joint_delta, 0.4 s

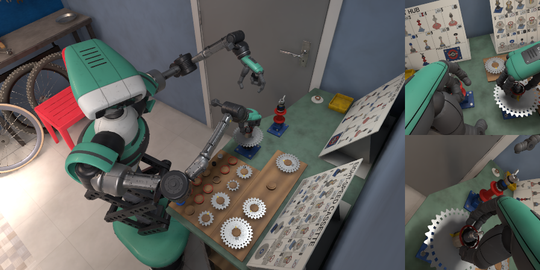R joints 93 6 -69 76 71 -71 6, 550 152 139, 4 -1 -100, 50 87 1, 35, tips 15 22 124, 24 72 125, 6 73 125, -10 43 56, -22 42 51. L joints 79 62 -35 92 96 -84 18, 548 280 248, -11 -41 -91, -96 28 -1, 42, tips 15 -8 117, 15 -86 118, 6 -44 74, -9 -40 66, -21 -39 60. Torso joints 200. Base. Camera 609 -644 995, -21 64 -74, 97 20 -10

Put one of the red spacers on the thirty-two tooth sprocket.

R506503486499509511502486t501512498i499495499m500495499r500500500l500500500 L501500500500500499500500t501500500i500500500m500500500r500500499l500500500 B500500500
